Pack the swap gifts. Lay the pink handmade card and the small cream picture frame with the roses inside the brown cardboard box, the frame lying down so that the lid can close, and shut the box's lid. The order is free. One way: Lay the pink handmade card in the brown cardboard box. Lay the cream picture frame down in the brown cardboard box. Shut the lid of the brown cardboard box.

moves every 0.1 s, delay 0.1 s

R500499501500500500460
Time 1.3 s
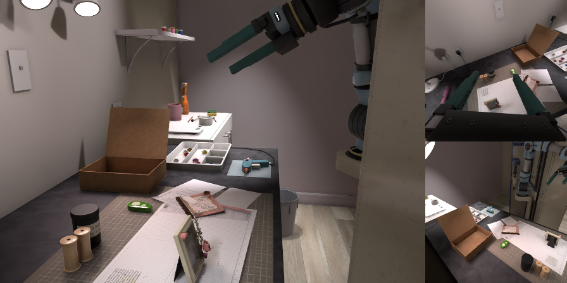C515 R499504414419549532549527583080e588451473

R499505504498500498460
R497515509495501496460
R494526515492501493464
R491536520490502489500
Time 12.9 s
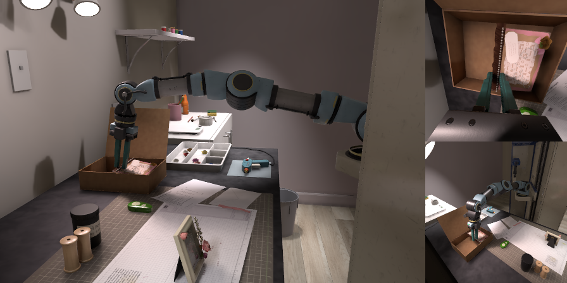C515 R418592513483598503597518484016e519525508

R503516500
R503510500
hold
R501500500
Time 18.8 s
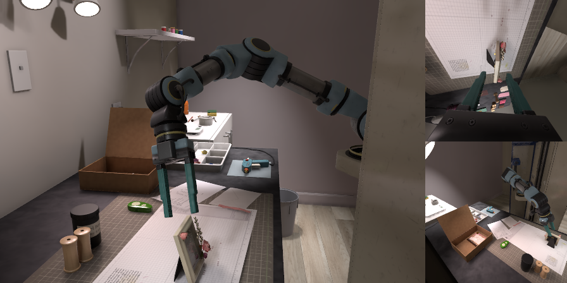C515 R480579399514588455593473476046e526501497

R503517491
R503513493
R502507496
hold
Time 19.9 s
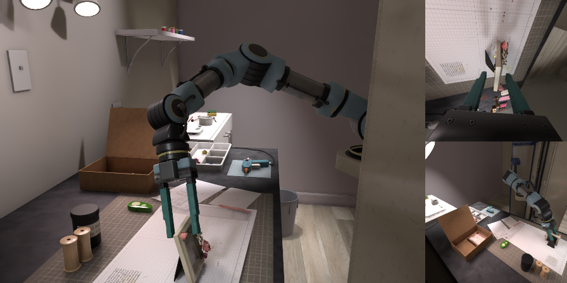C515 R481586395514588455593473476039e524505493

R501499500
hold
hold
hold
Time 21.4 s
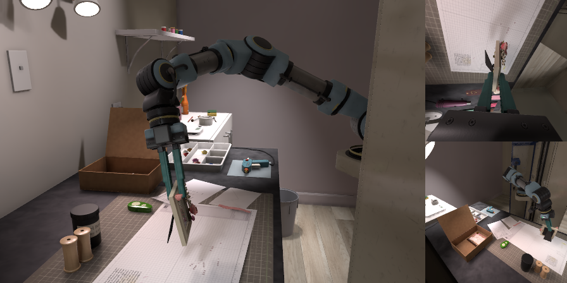C515 R477570404517592464598480496012e526500494

R488496526505482505500
R488496526505482506500
R489496525505482506500
R489496526505482506500
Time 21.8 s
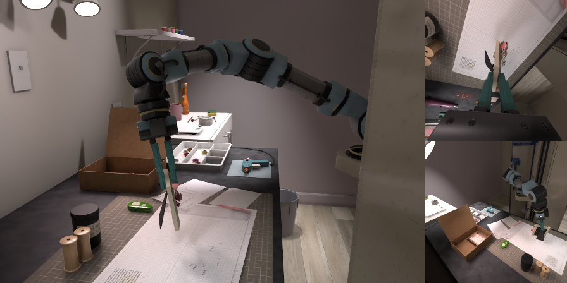C515 R472568415518595475597487522012e525502493

R488495526504483505500
R488495526504483505500
R487496526505482506500
R487496526505482506500
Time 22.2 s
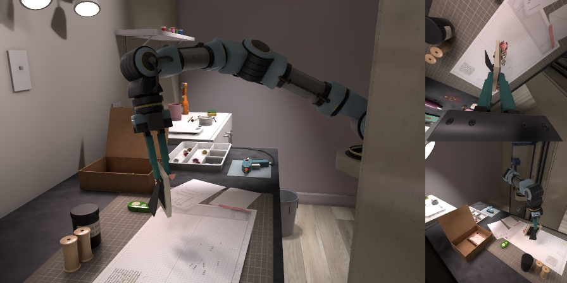C515 R466567427516598486588492546012e525502493

R488495525505483505500
R488495526505483505500
R487496526505482505500
R487496526505482505500
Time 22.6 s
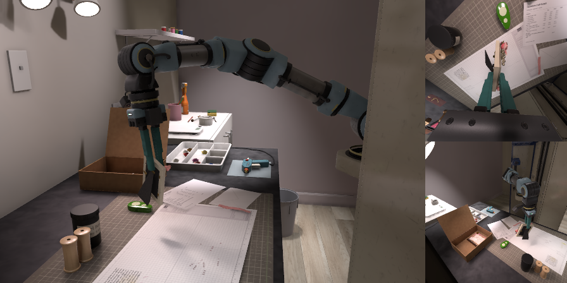C515 R461565438511599497574494567012e526502494

R487497526505482504500
R487497527506482504500
R487497527506482504500
R487497527506482504500
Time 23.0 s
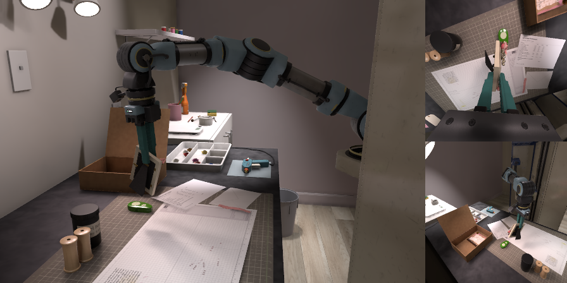C515 R455564449504600508553491584012e526501496

R486498527507483503500
R486498527507483502500
R486498527507482502500
R487498527508482502500
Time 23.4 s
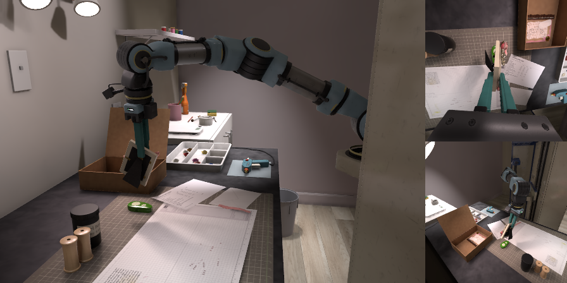C515 R449564461497598518530484594012e526501498

R487498526508483502500
R486499527508483501500
R486500528509483501500
R486500527509483501500
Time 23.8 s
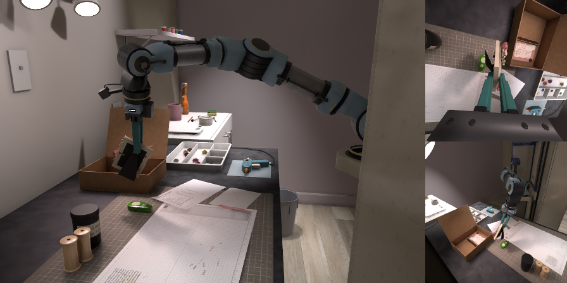C515 R443564473490595528505472596012e527501501

R486499526509484501500
R487500527509484500500
R487500527510484500500
R486500527510484500500
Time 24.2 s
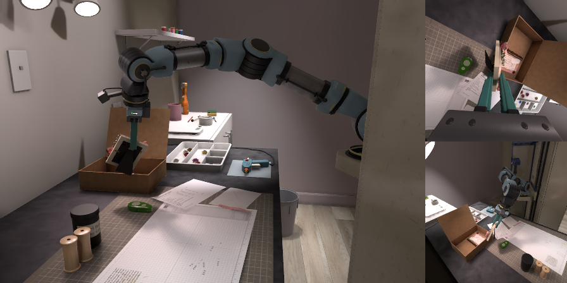C515 R437564485481591537481459589012e527501504

R486500526510484500500
R486501527511484500500
R486500526511484500500
R486500526511484499500
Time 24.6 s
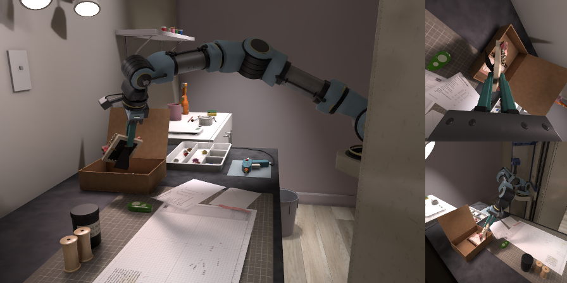C515 R430565496472584546461446575012e528501507

R486500526511485499500
R486501526510485500500
R486501527510484500500
R486500526511484500500
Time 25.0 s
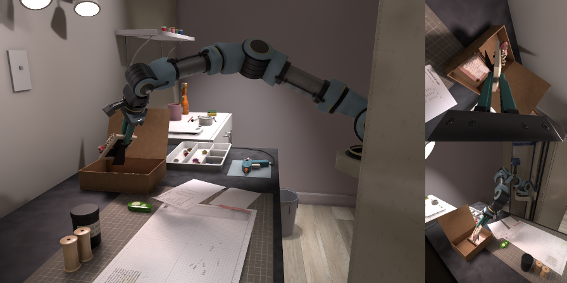C515 R424565508462577551445437554012e529501512

R486500525511484499500e503504515
R486500525511484499500
R486501525510485500500
R488500522509487500500
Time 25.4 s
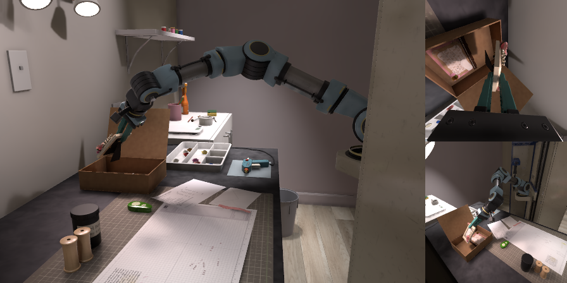C515 R418566518451569552433431528012e530502518

R491500517507490500500
R494499510505493500500
R497499505503496500500
hold
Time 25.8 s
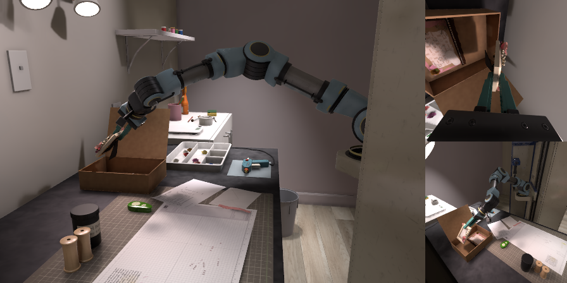C515 R414567525444565552430430512012e532503522

hold
R501498500
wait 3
R501498499
hold
hold
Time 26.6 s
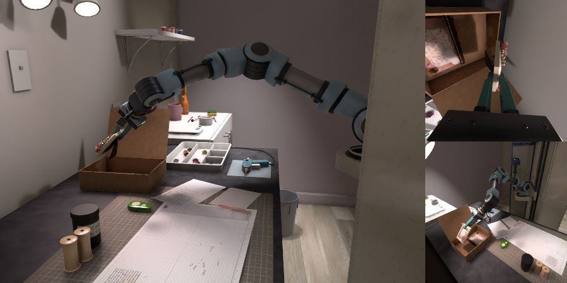C515 R414566525444564552430430512012e532502522

hold
R497510500
R493522500
R490531501
R490532501500499501500
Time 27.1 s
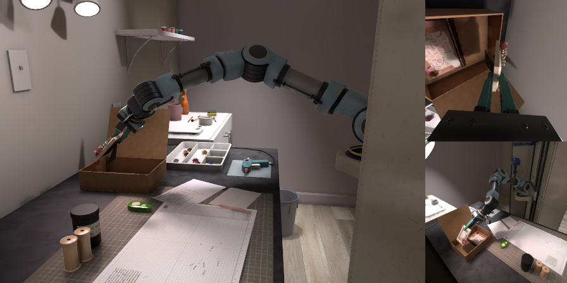C515 R412571525444565552430430512012e530506522

R496528500
R502521499
R507514498
R510511499
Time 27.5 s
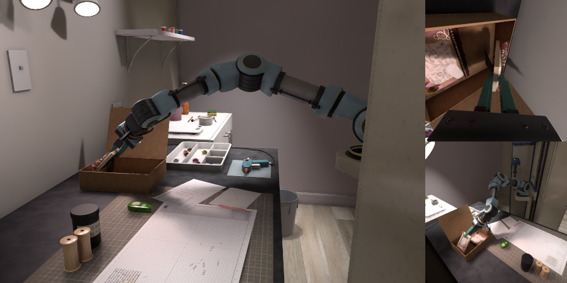C515 R410583525443564551430429511012e527512521

R510507499
R509506499
R505503499
hold
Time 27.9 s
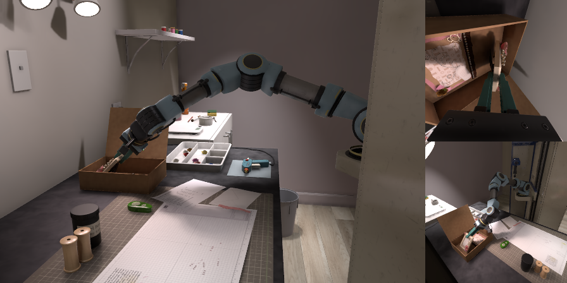C515 R414588524443564551430429511012e528512523

hold
R501499499500500500537
hold
hold
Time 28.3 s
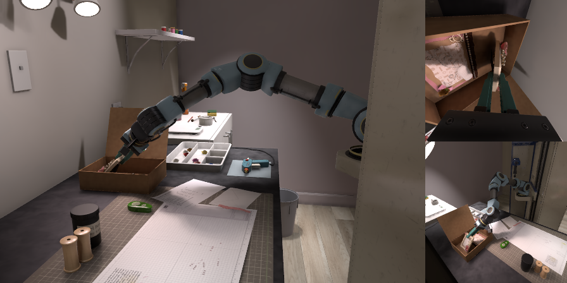C515 R415588524443564551430429511013e528512523

hold
hold
hold
hold
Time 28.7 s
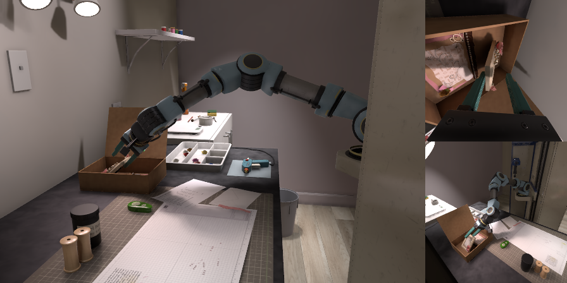C515 R415588524443564551430429511049e528512523

hold
R502502500
R504508500
R506511500
R508512499
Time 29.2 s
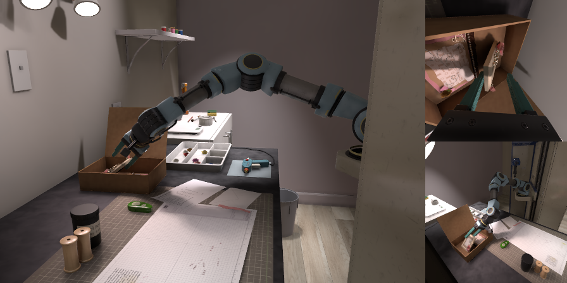C515 R415590524443564551430429511050e528512523

R510510498
R511508499
R511504499
R512500498
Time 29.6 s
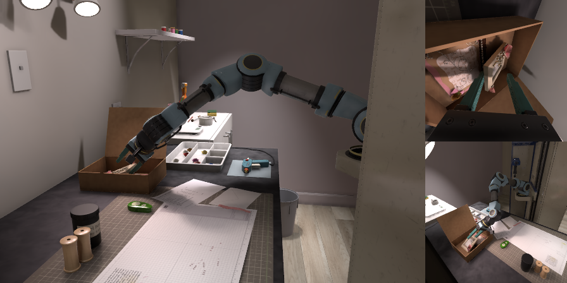C515 R419595523443564551430429511050e528512524

R513492497
R514484497498501501500
R516474497495503502500e515480511
R520464497492504504500
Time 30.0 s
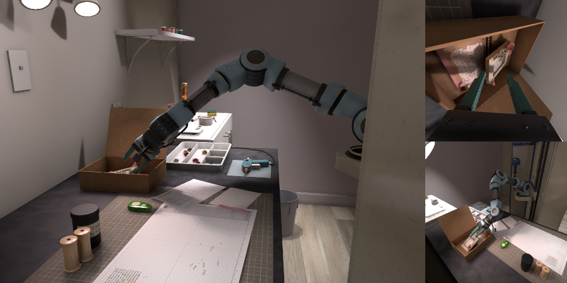C515 R424592522443565550431429512049e531507526

R522458498489506505500
R522460501487507506500
R521466506486508507500
R520475511485508507500
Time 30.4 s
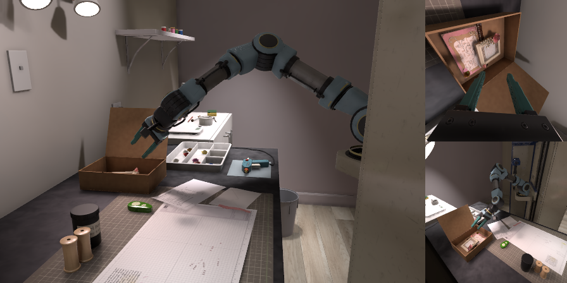C515 R433576522442568545438427529049e542494532

R518482514485508507500
R517485516485508508500
R516486516485507508500
R516486517485507508500
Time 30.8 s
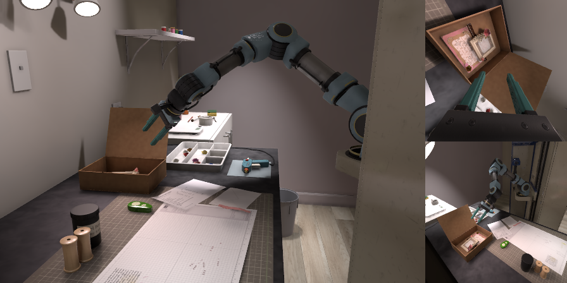C515 R441568527439570537451430552049e554486540

R516486517485508507500e528494521
R516486516485508507500
R516486516485508507500
R516485516486508508500
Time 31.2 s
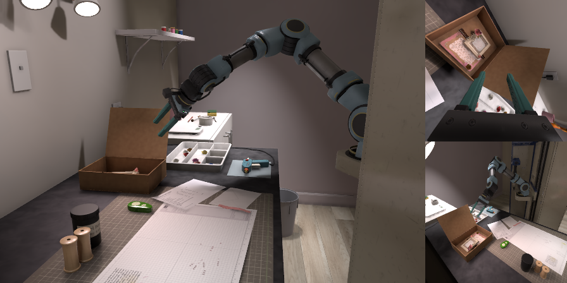C515 R448562534435570528466439572049e567483549

R516485516485508508500
R516486517485508507500
R516486517485507507500
R516485517485507508500
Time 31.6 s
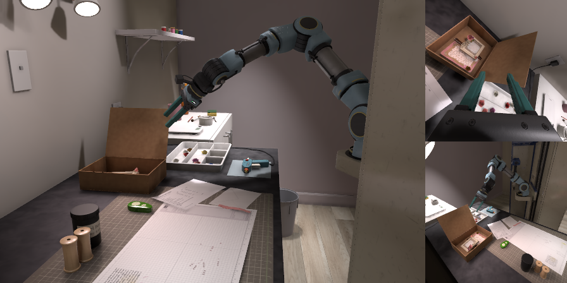C515 R455556541430568521481454587049e580481555

R516486516486508507500
R515487515487507507500e527504513
R512488512489506506500e523506512
R509491510492504504500e516504508
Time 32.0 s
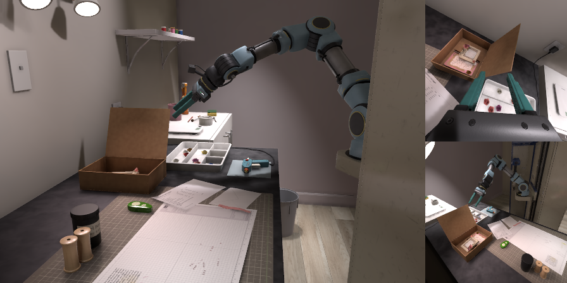C515 R462550548424564515496472596049e593481560

R505495505495502502500
R502498502498501501500
hold
hold
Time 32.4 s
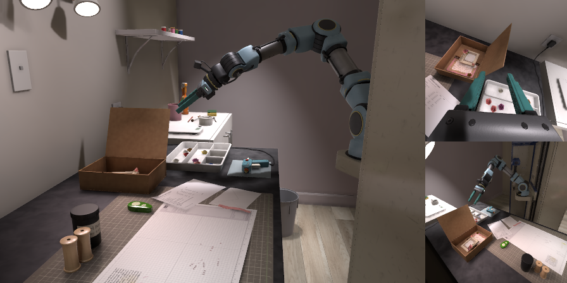C515 R464547551422562513501481598049e598482563

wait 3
R500500500
hold
hold
R500499499
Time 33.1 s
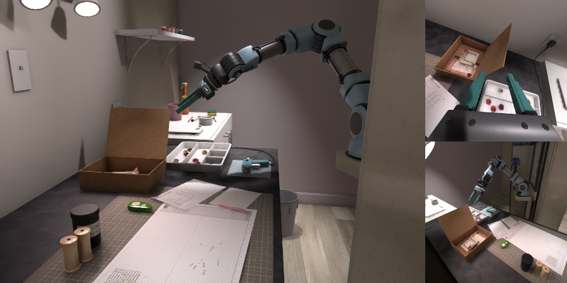C515 R464548551422562513501481598049e597482563

hold
R499500500
R492506501
R483513502
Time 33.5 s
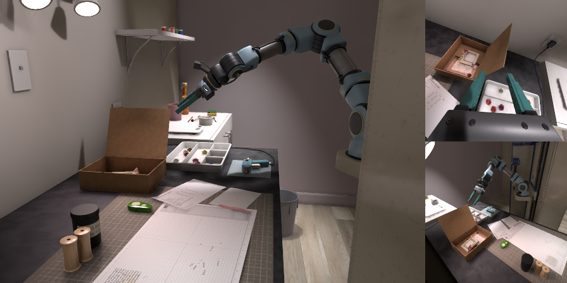C515 R463548551422562513501480598049e597482563

R477518503
R475519502
R476516493504500498500
R478509482508499496500
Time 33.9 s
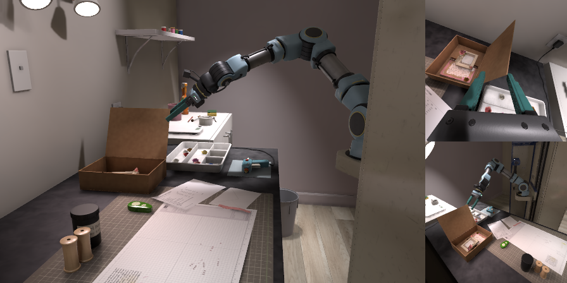C515 R453556552423562513501480598049e587489565

R484499470511499494500
R490495462514499493500e469486470
R492495458515499492500e468487467
R492499457515499491500e465491465
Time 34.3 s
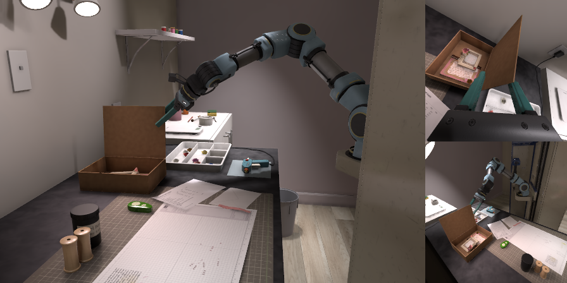C515 R447557538428566523496463593049e573486556

R491504456516499491500
R491511458516499491500
R490516460515499492500
R491521462515499492500
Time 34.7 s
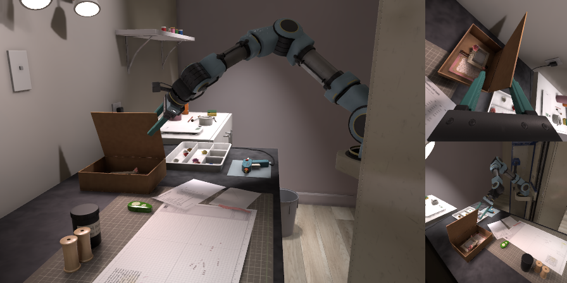C515 R442560520437568538488444582049e557484540

R492526464515499492500
R492529467515499492500
R493528472514499492500
R494525475513499492500
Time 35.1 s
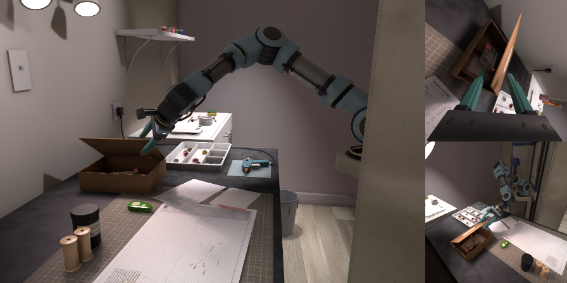C515 R438572506444565552479429567049e540491525

R496521480511499494500
R496519483510499495500
R497517488507499496500
R499514492503500498500e490515492
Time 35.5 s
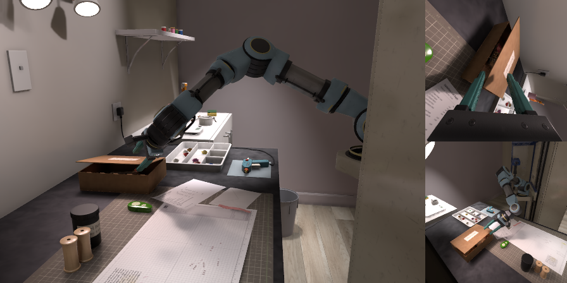C515 R436581497449561561471421554049e530500511

R500511497
R500508498
R500504500
R501502500
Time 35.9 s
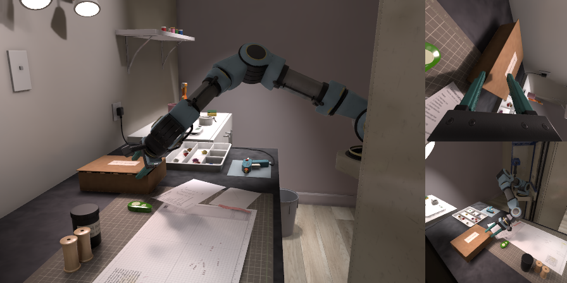C515 R435586495450560562471421553049e527505509

R501501500
R500501500
R500502500
R501502500
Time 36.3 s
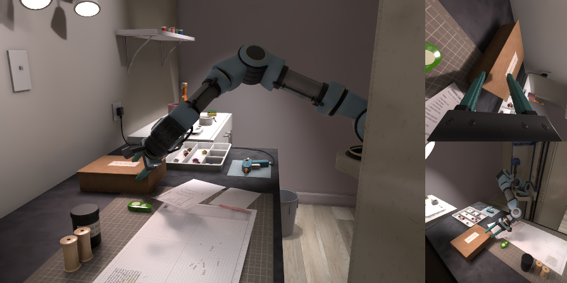C515 R435587495450560562471421553050e526505509

R501502500
R501502500
hold
hold
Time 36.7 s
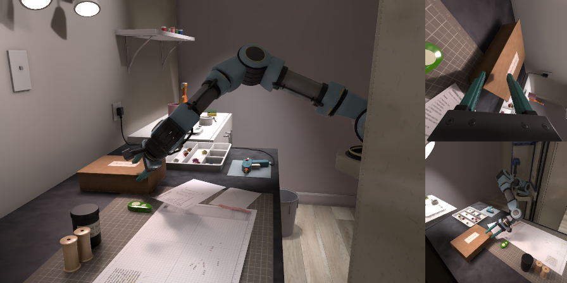C515 R435588495450560562471421553049e526506509

hold
hold
hold
R501498501
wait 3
R503499491
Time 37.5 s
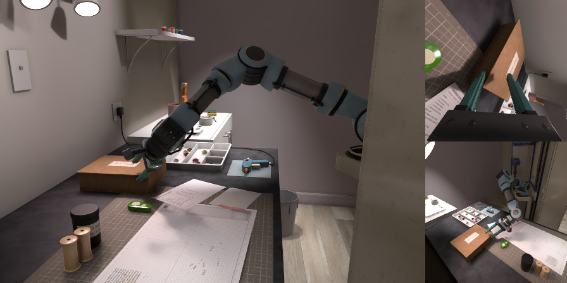C515 R436588496450560562471421553049e526506509

R506497483501500500500
R511488478
R514478478500500500500
R517470478
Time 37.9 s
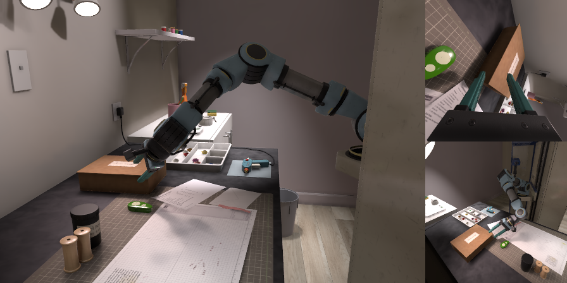C515 R439585488450560563471420553049e526504506

R519467479
R518466480
R516469482
R513476487
